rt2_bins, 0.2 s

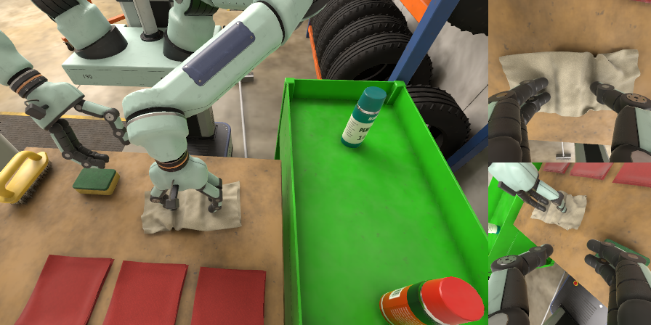R 531 73 918, 19 58 -79, 45 -77 -46, 59, tips 0 -42 177, 15 41 178, -15 40 178. L 615 274 823, 0 0 -100, 16 -99 0, 74, tips 0 49 177, 15 -48 178, -15 -48 178. Camera 872 433 1345, -60 -6 -80, -8 100 -2

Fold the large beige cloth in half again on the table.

0 128 128 128 128 128 128 155 128 128 128 128 128 128 128 128 128 129 126 128 128 128 128 147 128 127 128 128 130 128 128 130 128
